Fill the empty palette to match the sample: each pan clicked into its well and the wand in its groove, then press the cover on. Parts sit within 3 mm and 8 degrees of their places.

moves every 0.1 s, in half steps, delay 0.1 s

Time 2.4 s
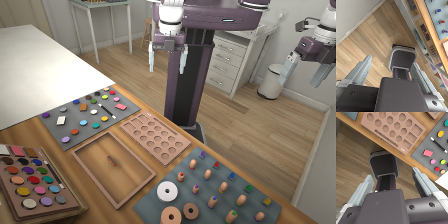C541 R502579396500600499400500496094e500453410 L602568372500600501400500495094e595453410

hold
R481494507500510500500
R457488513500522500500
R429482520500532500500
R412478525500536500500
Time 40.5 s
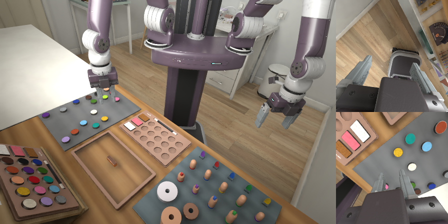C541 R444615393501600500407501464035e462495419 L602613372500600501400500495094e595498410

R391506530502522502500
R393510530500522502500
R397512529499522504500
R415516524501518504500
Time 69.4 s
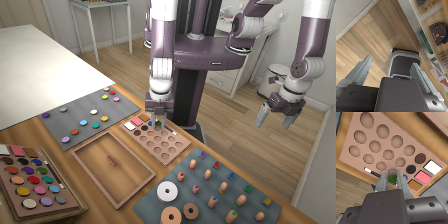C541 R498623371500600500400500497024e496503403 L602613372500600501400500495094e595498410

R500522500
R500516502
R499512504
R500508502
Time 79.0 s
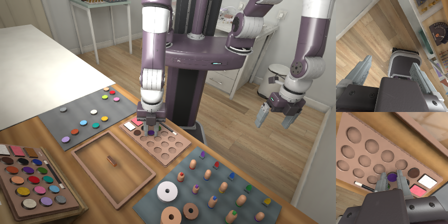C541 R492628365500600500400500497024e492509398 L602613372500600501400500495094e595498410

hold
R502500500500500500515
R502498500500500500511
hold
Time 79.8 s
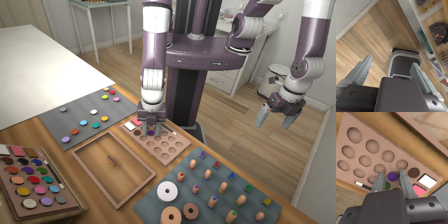C541 R492627365500600500400500496035e492509399 L602613372500600501400500495094e595498410

R469462501
R444462496
R418466494
R403474495
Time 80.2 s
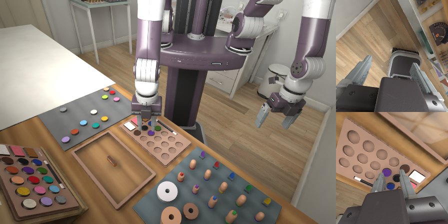C541 R486620365500600500400500496035e488504402 L602613372500600501400500495094e595498410

R401478495
R401484495
R403488495
R401492495
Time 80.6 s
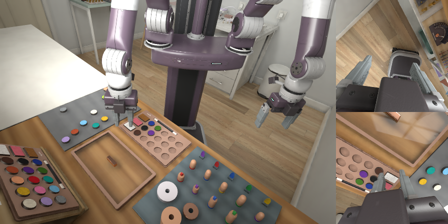C541 R466616363500600500400500496035e476503404 L602613372500600501400500495094e595498410

R401496495
R401502495
R401506495
R403510495
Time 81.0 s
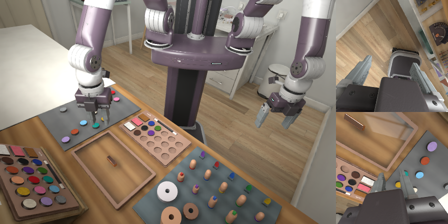C541 R446615362500600500400500496035e465506404 L602613372500600501400500495094e595498410

R406514494
R421518496
R445520498
R472514499
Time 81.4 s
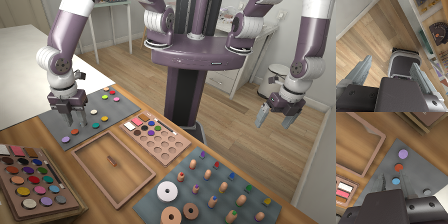C541 R427618361500600500400500496035e455513403 L602613372500600501400500495094e595498410

hold
R500498502498502500500
hold
R502498502500500500500
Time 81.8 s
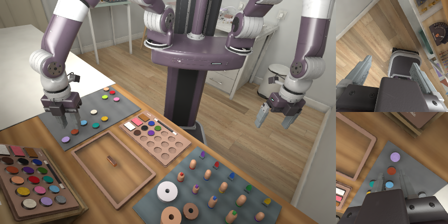C541 R423620360500600500400500497035e452516403 L602613372500600501400500495094e595498410

hold
hold
R502518500
R504536499
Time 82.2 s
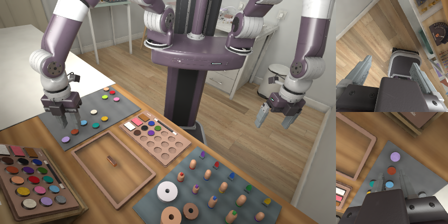C541 R423620360500600500400500497035e452516403 L602613372500600501400500495094e595498410

R504538499
R502524500
R502512502
R502502502
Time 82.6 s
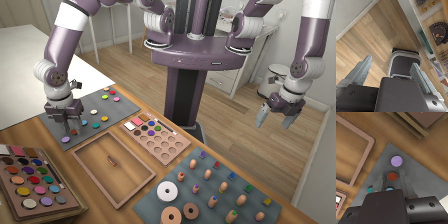C541 R424627360500600500400500497035e451521401 L602613372500600501400500495094e595498410

hold
hold
R502498502500500500465
hold
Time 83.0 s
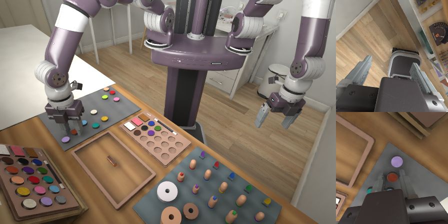C541 R424627360500600500400500497035e451521401 L602613372500600501400500495094e595498410

hold
hold
R502496500
R500488500
R502478500
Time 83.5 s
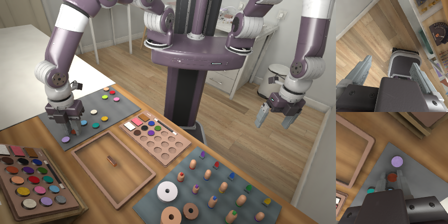C541 R424627360500600500400500497024e451521401 L602613372500600501400500495094e595498410

R516468503
R534460502
R563462501
R587470499500500500500
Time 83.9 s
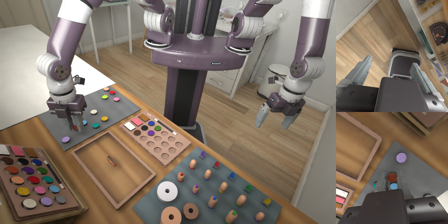C541 R428621360500600500400500497024e454516402 L602613372500600501400500495094e595498410

R602476498
R604480498
R604488500
R606492500
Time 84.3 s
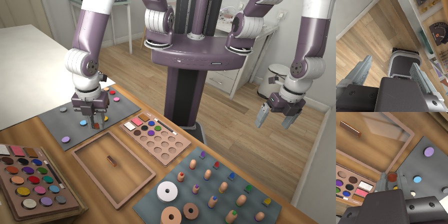C541 R449616359499600500400499497024e466508402 L602613372500600501400500495094e595498410

R606498498
R606502498
R606508498
R602512500
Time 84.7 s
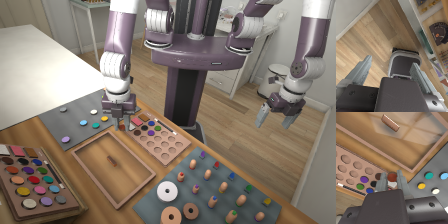C541 R470616359499600500400499497024e478505402 L602613372500600501400500495094e595498410

R581516500
R557518500
R532514502
hold
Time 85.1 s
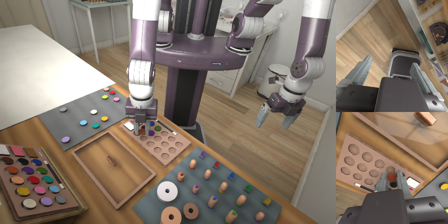C541 R485620359500600500400500497024e487506400 L602613372500600501400500495094e595498410

hold
hold
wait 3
R498500500
hold
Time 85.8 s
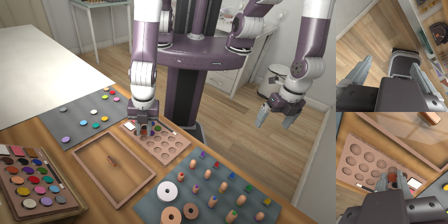C541 R486620359500600500400500497024e488506399 L602613372500600501400500495094e595498410

R500498502
hold
R500502502
R500518502
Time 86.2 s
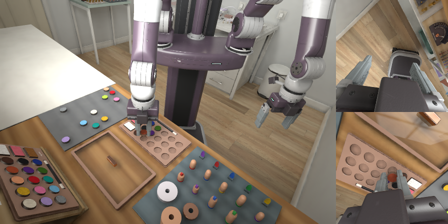C541 R486620359500600500400500497024e488507399 L602613372500600501400500495094e595498410

R500532502
R500530500
R500522502
R500516502
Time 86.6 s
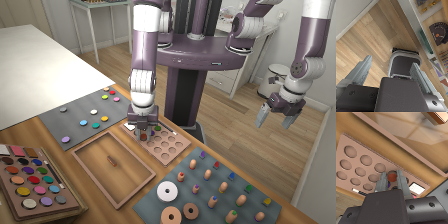C541 R486626358500600500400500497024e488510397 L602613372500600501400500495094e595498410

R500512502
R500506502
hold
hold
R500500502500500500515
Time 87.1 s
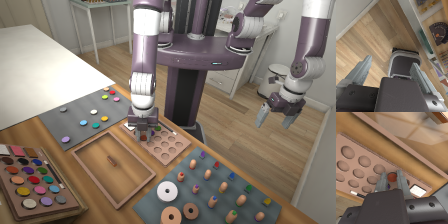C541 R486628359500600500400500497024e488512396 L602613372500600501400500495094e595498410

R500498500500500500511
hold
R502496502
R501488504
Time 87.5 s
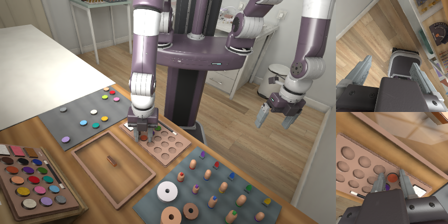C541 R486628358500600500400500497035e488512396 L602613372500600501400500495094e595498410

R498478502
R487466504
R470460509
R445462515
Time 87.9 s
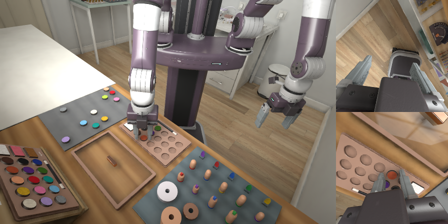C541 R485624359500600500400500497035e487509398 L602613372500600501400500495094e595498410

R422468519
R411478523
R405482522
R405490522
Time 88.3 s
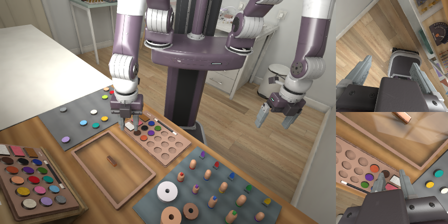C541 R473618361501600500400501497035e479504402 L602613372500600501400500495094e595498410

R407496522
R406504524
R409508522
R426514519
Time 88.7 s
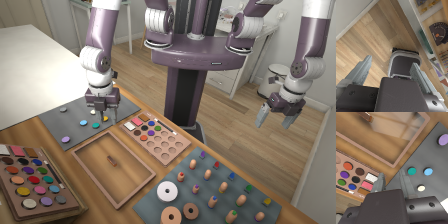C541 R451617366501600500400501497035e468504406 L602613372500600501400500495094e595498410

R447516513
R472512507
hold
hold
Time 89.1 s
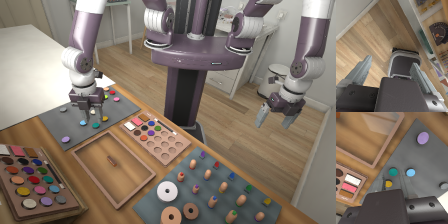C541 R439620369500600500400500497035e461508406 L602613372500600501400500495094e595498410

hold
hold
R500518502
R500536502
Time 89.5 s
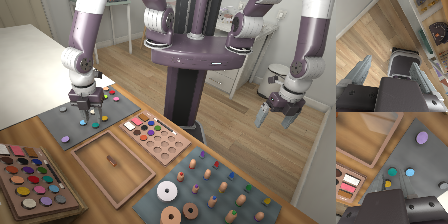C541 R439620369500600500400500497035e461508406 L602613372500600501400500495094e595498410

R502538502
R502524502
R502512502
hold
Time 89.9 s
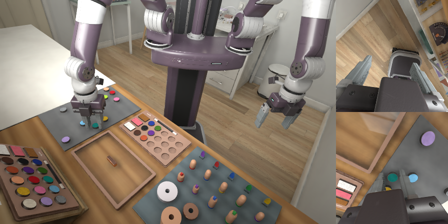C541 R439627369500600500400500497035e459513404 L602613372500600501400500495094e595498410

hold
hold
R500496502500500500465
hold
R502498502
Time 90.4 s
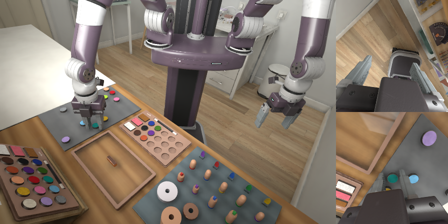C541 R439628369500600500400500497027e459513404 L602613372500600501400500495094e595498410

hold
R502494502
R500484502
R508472501
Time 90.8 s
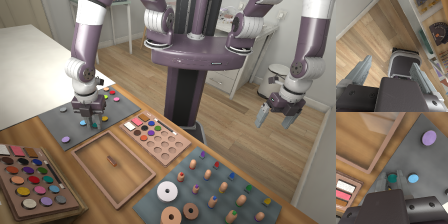C541 R439627369500600500400500497024e459513404 L602613372500600501400500495094e595498410

R524462500
R549460497
R580466496
R600474495
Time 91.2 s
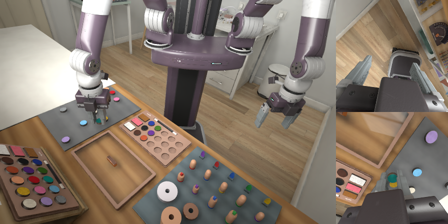C541 R446620369499600500400499497024e463507406 L602613372500600501400500495094e595498410

R608478497
R610484497
R611490495
R609496495
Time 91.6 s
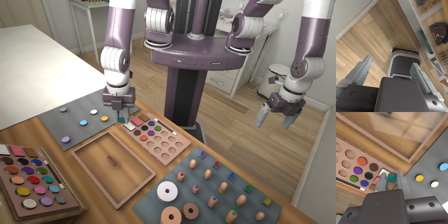C541 R469616367499600500400499497024e477502406 L602613372500600501400500495094e595498410

R609500495
R609506495
R609510495
R598516495
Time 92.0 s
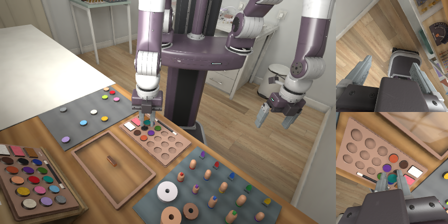C541 R491617366499600500400499497024e490501405 L602613372500600501400500495094e595498410

R576520497
R547518500
R520508500498500500500
R504502501
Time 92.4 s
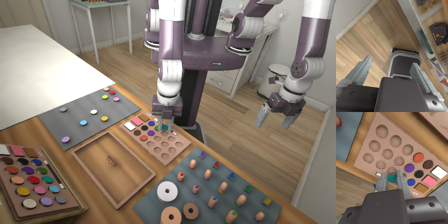C541 R505620365500600500400500497024e499504403 L602613372500600501400500495094e595498410

hold
hold
hold
R500518502
R500534502
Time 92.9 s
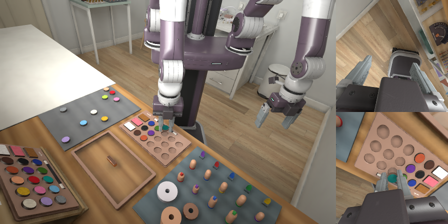C541 R505621365500600500400500497024e500504403 L602613372500600501400500495094e595498410

R500534502
R500522502
R500514502
R500512502
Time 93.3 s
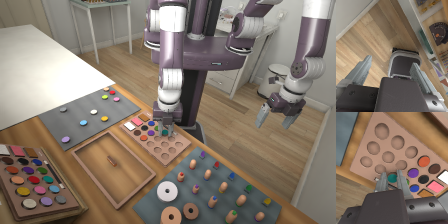C541 R505627365500600500400500497024e500509400 L602613372500600501400500495094e595498410

R500508500
hold
hold
hold
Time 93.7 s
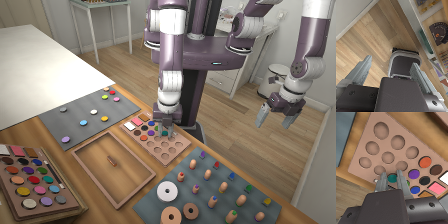C541 R505628365499600500400499497024e500510399 L602613372500600501400500495094e595498410

R500500502500500500514
R500498502500500500511
hold
R500494500
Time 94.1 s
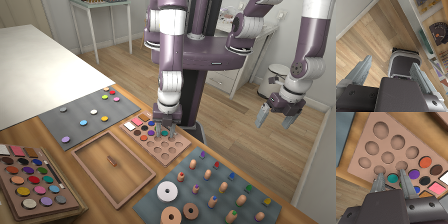C541 R505628365499600500400499497035e500510399 L602614372500600501400500495094e595498410

R500488502
R497478504
R490470512
R475464524
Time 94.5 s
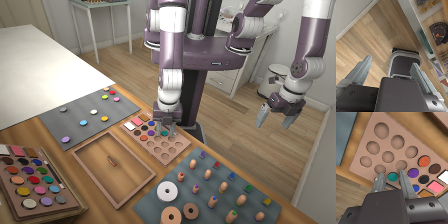C541 R505627365500600500400500497035e500508400 L602613372500600501400500495094e595498410

R454464545
R434468562
R424474572
R422478576e451464534 Le500500500
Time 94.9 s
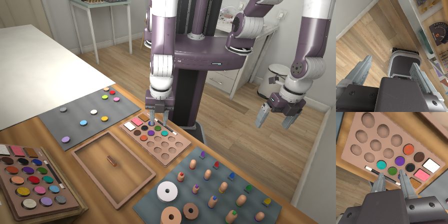C541 R496619373500600499400500497035e494500407 L602613372500600501400500495094e595498410

R420484575
R420488575502500500500
R419490577
R421492578
